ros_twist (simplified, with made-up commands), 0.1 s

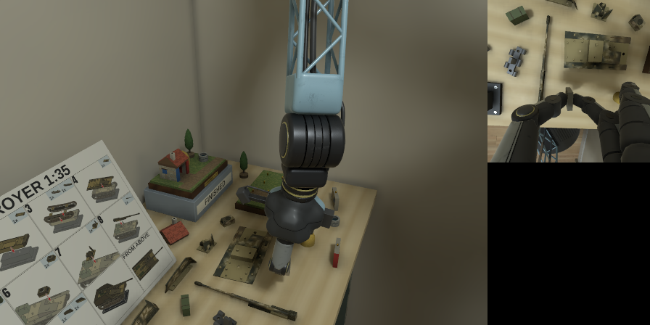R 292 473 77, 19 8 -98, 88 -46 13, 2, tips 0 -13 175, 30 103 174, 0 13 177, -30 103 174. Camera -302 631 610, 88 -13 -47, -15 -99 -1

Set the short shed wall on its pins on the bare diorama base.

twist: {linear: {x: 0.108, y: 0.002, z: 0.052}, angular: {x: 0.01, y: -0.01, z: -0.64}}
gripper: {position: 0.000}
thumb: {thumb_x: 0.000, thumb_y: 0.000, thumb_z: 0.000}
index: {index_x: 0.000, index_y: 0.000, index_z: 0.000}
middle: {middle_x: 0.000, middle_y: 0.000, middle_z: 0.000}
ring: {ring_x: 0.000, ring_y: 0.000, ring_z: 0.000}
